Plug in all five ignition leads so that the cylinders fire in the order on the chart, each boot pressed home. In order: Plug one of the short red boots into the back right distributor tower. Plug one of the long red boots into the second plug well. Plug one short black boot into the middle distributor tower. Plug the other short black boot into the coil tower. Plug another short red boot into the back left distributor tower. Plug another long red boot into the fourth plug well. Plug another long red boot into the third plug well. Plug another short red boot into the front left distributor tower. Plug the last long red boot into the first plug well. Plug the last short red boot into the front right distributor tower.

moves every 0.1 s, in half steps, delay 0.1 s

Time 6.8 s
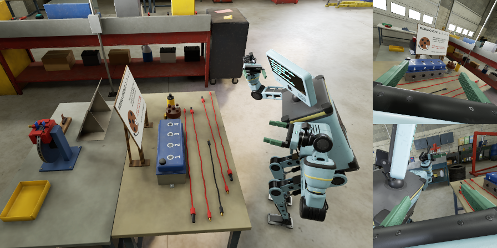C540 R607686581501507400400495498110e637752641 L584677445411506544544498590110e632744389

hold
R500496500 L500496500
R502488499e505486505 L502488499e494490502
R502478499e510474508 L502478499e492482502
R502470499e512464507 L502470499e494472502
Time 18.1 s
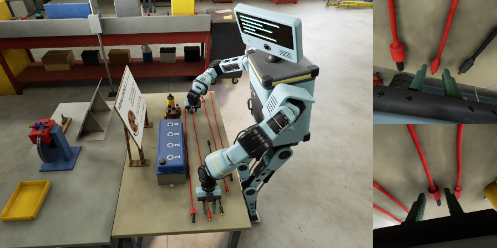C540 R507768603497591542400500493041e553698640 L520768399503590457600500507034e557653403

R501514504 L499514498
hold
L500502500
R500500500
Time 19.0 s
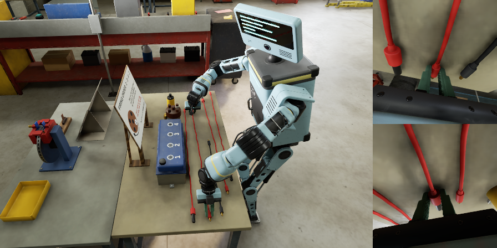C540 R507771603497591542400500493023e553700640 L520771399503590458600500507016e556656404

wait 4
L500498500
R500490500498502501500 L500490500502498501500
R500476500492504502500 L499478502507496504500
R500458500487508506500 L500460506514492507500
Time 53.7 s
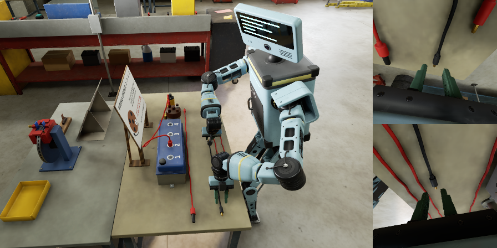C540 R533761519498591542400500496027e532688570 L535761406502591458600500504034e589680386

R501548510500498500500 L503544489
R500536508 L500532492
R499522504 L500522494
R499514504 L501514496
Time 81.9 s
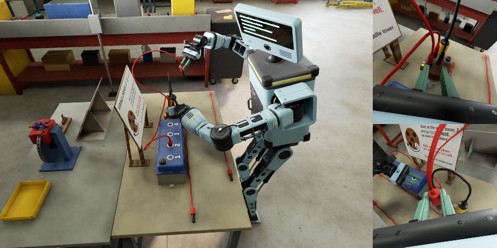C540 R490678593444563446430500572023e580664668 L477719550472549582594499533026e536684442

R489506397497498503500 L564448431470492488500
R475510401495498505500 L561456426469490486500
R464512404493498506500 L557468418471490485500
R452514407493498506500 L552482409471492485500e530442448
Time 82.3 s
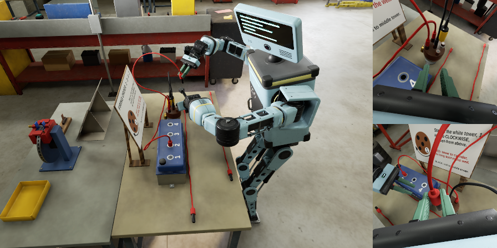C540 R488679570443560444430500571023e565665661 L490708535472568568592498540026e538663428

R446516409494498508500 L548492402469492486500
R444518409492498510500e435516437 L543502399469490486500
R443520414492498510500 L538510396469490486500
R447528419492496510500 L528520397470494488500
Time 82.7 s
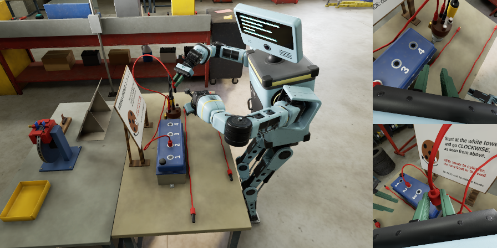C540 R476682550441554440429500570023e549669647 L501706514475583550588498547026e546653417

R450544424492496508500 L520530397470496488500
R458558437492498508500 L511540395470500488500
R467570449494498508500 L505542395471506491500e526500472
R480580464495498505500 L503546396471512493500e526502472
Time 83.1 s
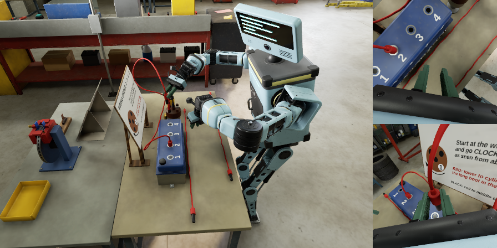C540 R466691533440547435427500568023e540677634 L506712492481594530586502550026e553651408

R490582478497500505500 L501544398474518495500e524506475
R504578491499500502500 L503546398473518493500
R516566498e515538502 L503546396472518495500
R523550502e516528506 L503546396472520495500
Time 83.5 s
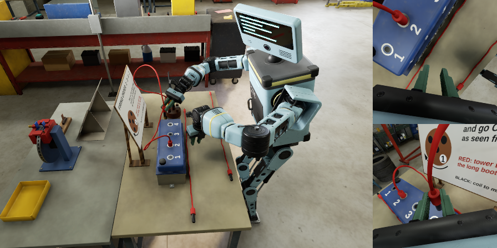C540 R463708527439543434427500568023e540688629 L507722469488599512592507540026e558653402

R525536501e517524508 L501546398472520495500
R523522500e512518507 L501546398472518495500
R517512502 L503546396472518495500
L501544398474518497500
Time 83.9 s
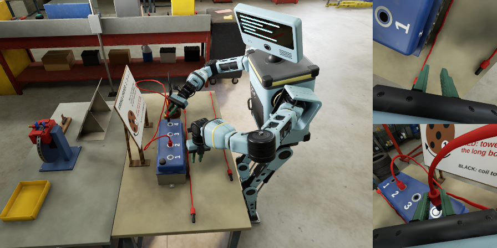C540 R468717527439543434427500568023e543694630 L507732446492599492597510524026e563655398

L499544399474518497500
L492548403472518495500e503512497
L483550407472518495500e493510504
L476546419476518496500e489518507
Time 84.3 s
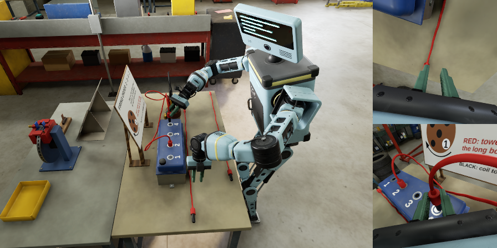C540 R470717528439543434427500568023e543694631 L507743424493596473599510508026e566659396

L476540434481514497500e489530507
L477528454485510500500e493526506
L484520473490506501500
L491508488
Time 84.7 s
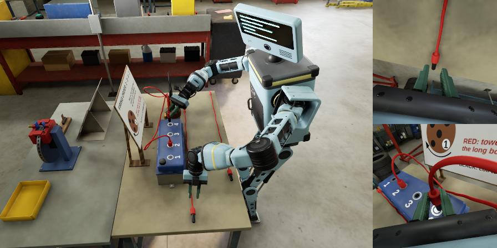C540 R469717528439543434427500568023e543694630 L502751409492591460600507496026e564664397

hold
L502500499500500500500
hold
hold
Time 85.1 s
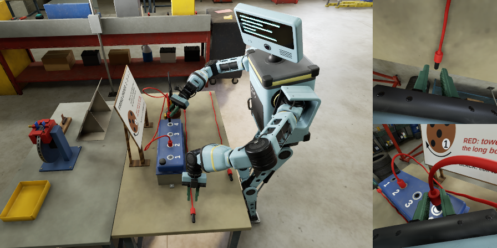C540 R469717528439543434427500568023e543694630 L501752407491590458600508495026e564664398

hold
hold
R501502498498500501500
R503504495
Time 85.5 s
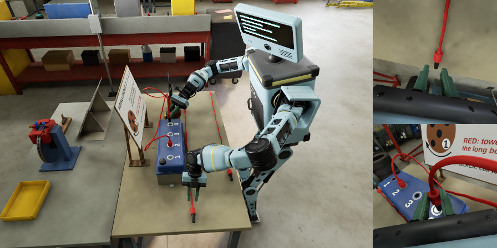C540 R469717528439543434427500568023e543694630 L501752407491590458600508495026e564664398

R504508493499500502500
R506512490497500505500
R504514493
R501512496
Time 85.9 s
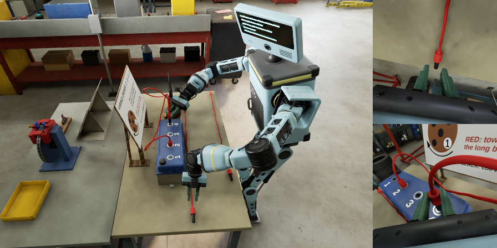C540 R470719526438541433427500568023e544697629 L501752407491590458600508495026e564664398

R499510498
R502512499
R500510500
R500508500
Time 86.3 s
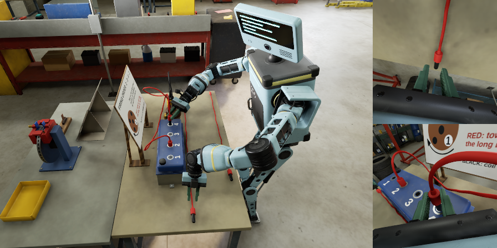C540 R470721526438540433427500568023e545699629 L501752407491590458600508495026e564664398

hold
hold
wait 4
R500504500
R500512500
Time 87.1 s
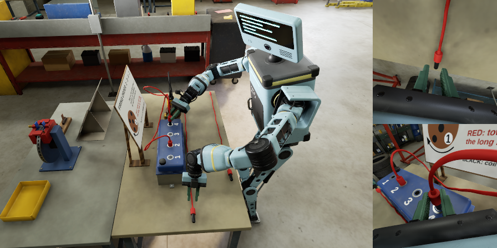C540 R470722526438540433427500568023e545700629 L501752407491590458600508495026e564664398

R500518500
R500522500
R500526500
R500534500
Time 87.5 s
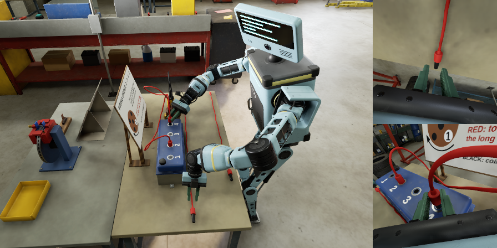C540 R470725526437539433427499568023e546702628 L501752408491590458600508495026e564664398

R500536500
R502544499
R502544499
R502534499
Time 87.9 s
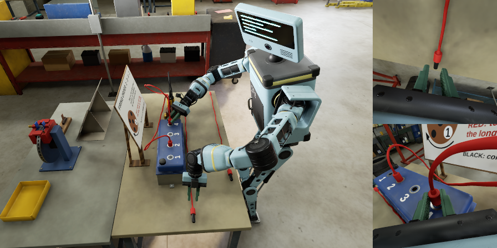C540 R470729526437538433427499568023e548704627 L501752408491590458600508495026e563664398

R502524501
L498498501
R502512499
R502506499
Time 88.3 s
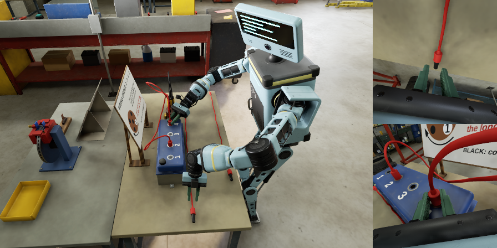C540 R470731526437538433427499568023e548705627 L501752407491590458600508495026e564664398

R502502499e491486505
R502498501e491486505
hold
hold
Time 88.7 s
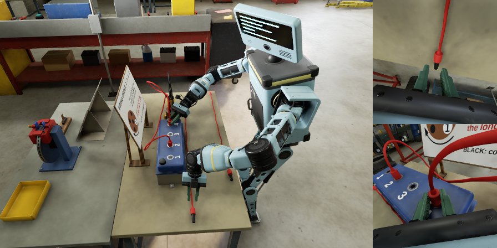C540 R470731526437539433427500568023e547704628 L501753408491590458600507495026e564665397

hold
hold
hold
hold
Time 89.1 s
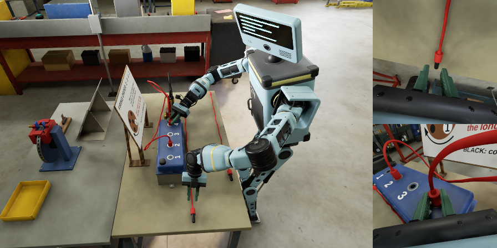C540 R470731526437540433427500568023e547704627 L501752408491590458600508495026e564664397

hold
hold
hold
hold
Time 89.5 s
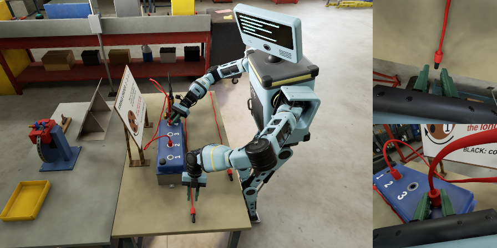C540 R470731526437540433427500568023e547704627 L501752408491590458600508495026e564664397

hold
hold
hold
hold
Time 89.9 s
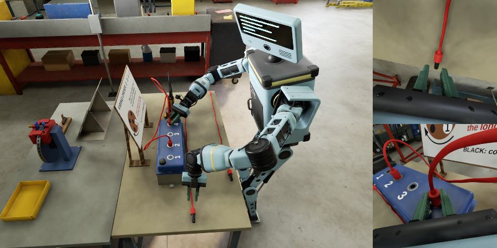C540 R470731526437540433427500568023e547704627 L501752408491590458600508495026e564664397

hold
R502498501500500500515
hold
hold
hold
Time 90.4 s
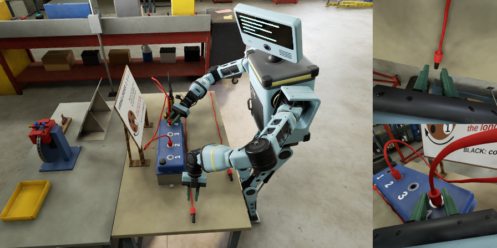C540 R470730526437539433427500568037e547704628 L501752408491590458600508495026e564664397

hold
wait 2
R504496505
R509494510
R519488518501498498500
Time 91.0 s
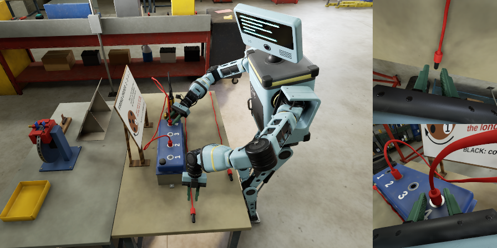C540 R471730526437540433427500568038e547704628 L501752408491590458600508495026e564664397

R528482528
R533472537505498496500
R538468541510496491500
R536458542517494487500
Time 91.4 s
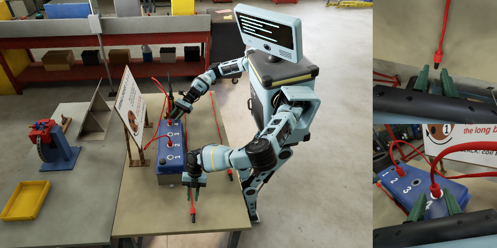C540 R476726532439542433426499567038e550700635 L501752408491590458600508495026e564664397

R536456540524492483500
R536452540528490480500
R535452538527490478500
R535456538527490478500
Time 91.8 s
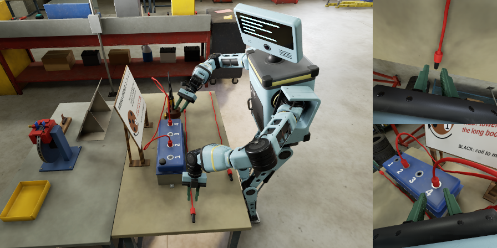C540 R484717541448559438422497563038e549685644 L501752408491590458600508495026e564664397

R534460541529490478500
R530474542529488478500e493444504
R526490543530488480500
R521510546530488480500
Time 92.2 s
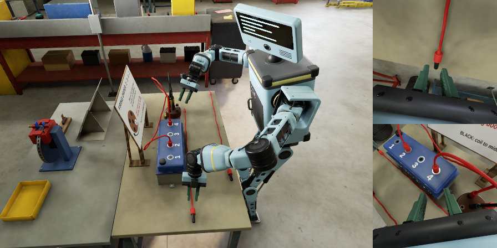C540 R492709550464578449417498556038e548671646 L501752408491590458600508495026e563664397

R517528549530488480500
R514542550530488481500
R512546551529486486500
R512548551528482488500
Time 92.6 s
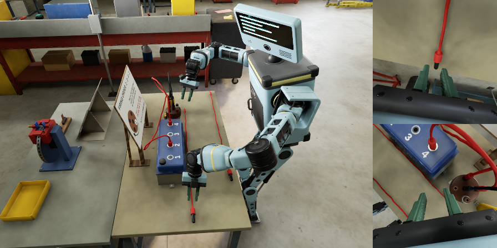C540 R496714560480592466412498547038e547668646 L501752408491590458600508495026e564664397

R512548553529480492500
R512550553529478494500
R510548553530478496500
R510548553528478497500
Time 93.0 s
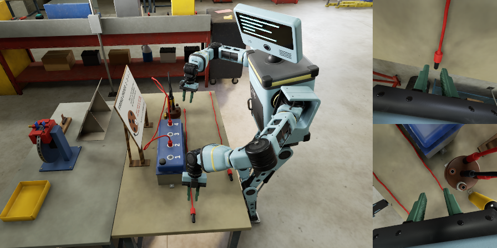C540 R498725572490598484406495533038e547669645 L501752408491590458600508495026e564664397

R512548553528476497500
R512548553528476497500e499500496
R510546551528478497500
R504544553530478496500
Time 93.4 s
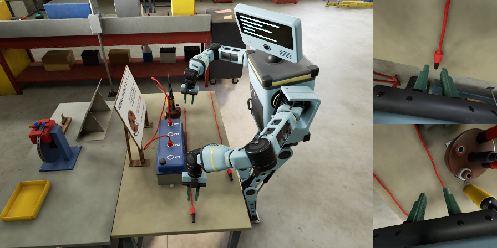C540 R501736583493600504401493514038e547670645 L501752408491590458600508495026e564664397

R500546552529476494500
R489542551528476497500
R481540553528478497500
R478534548526480497500
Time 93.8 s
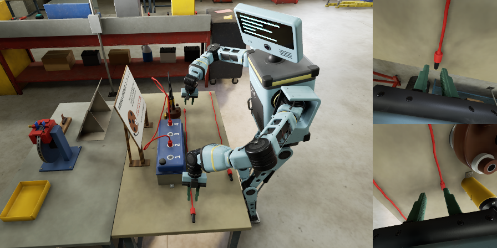C540 R500745595494597524400495495038e546672644 L501752408491590458600508495026e563664398

R478528539522482496500
R481520530516486498500
R487512520510490499500
R492506510506494500500
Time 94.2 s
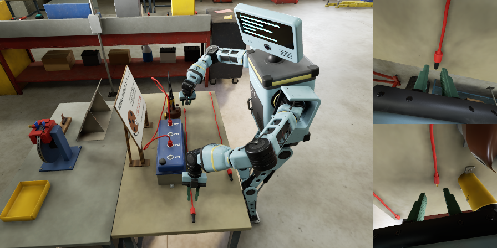C540 R496752603492592539402499481038e544674640 L501752408491590458600508495026e564664398

hold
hold
R499508502 L499510498499496498518
R497518505499500504500 L501520496501492496500
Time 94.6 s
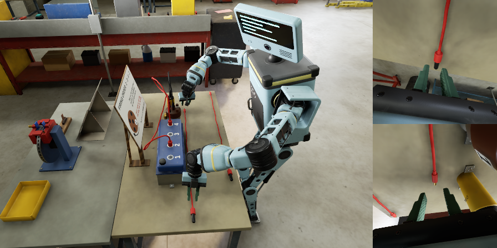C540 R495753605491591541402500478038e543674640 L501752408491590458600508495026e564664398

R497534505500500506500 L500532492500488494500
R496544507500500506500 L499542488500482494500
R494552510498500507500 L501552487500480494500
R494552510498500507500 L501552487500484494500
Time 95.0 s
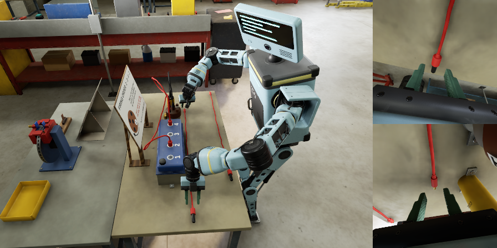C540 R494759606488590541402496478038e544677640 L501759406499591458600503504044e560668401

R496546509 L501544489499490496500
R498534507 L502534491499494498500
R497522505 L501522496
R499514502 L501514498
